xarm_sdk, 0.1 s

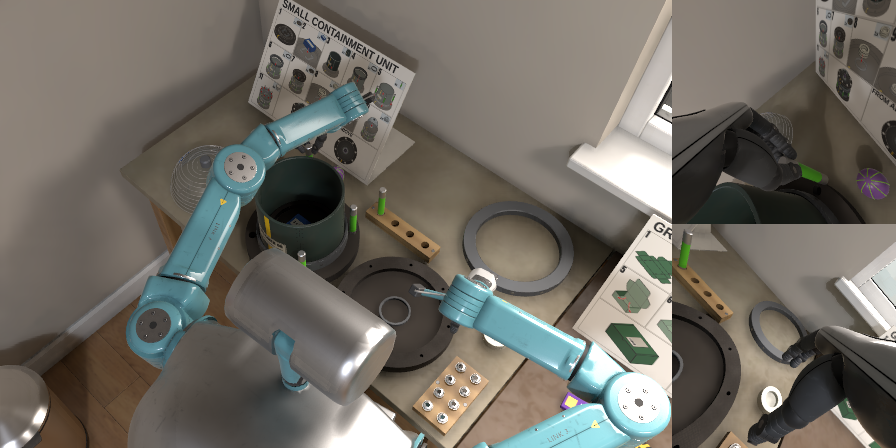R 496 -142 901, -1 1 -100, 100 -9 -1, 90, tips 15 -6 124, 21 99 125, 4 99 125. L 689 330 901, -2 -1 -100, -3 -100 1, 7, tips 16 -35 124, 21 -56 125, 4 -58 126. Base. Camera -160 -231 2050, 50 29 -82, 50 -86 0
right.set_servo_cartesian([496.2, -142.4, 901.1, -179.7, -0.4, 84.8])
right.set_gripper_position(795)
right.move_thumb(15.0, -5.6, 124.5)
right.move_index(21.0, 98.9, 125.2)
right.move_middle(4.2, 99.3, 125.4)
left.set_servo_cartesian([688.6, 330.2, 901.2, 179.2, 1.1, -1.8])
left.set_gripper_position(63)
left.move_thumb(15.8, -35.0, 124.4)
left.move_index(20.7, -55.8, 125.0)
left.move_middle(4.0, -58.4, 125.8)
base.move(0.0, 0.0, 0.0)

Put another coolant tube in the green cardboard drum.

right.set_servo_cartesian([496.5, -142.6, 901.1, -179.7, -0.4, 84.8])
right.set_gripper_position(792)
right.move_thumb(15.4, -5.1, 124.1)
right.move_index(21.0, 99.0, 125.1)
right.move_middle(4.2, 99.1, 125.4)
left.set_servo_cartesian([669.6, 338.6, 884.3, 179.1, 1.4, 2.3])
left.set_gripper_position(0)
left.move_thumb(15.9, -44.1, 121.5)
left.move_index(21.1, -52.0, 123.8)
left.move_middle(4.3, -53.8, 123.9)
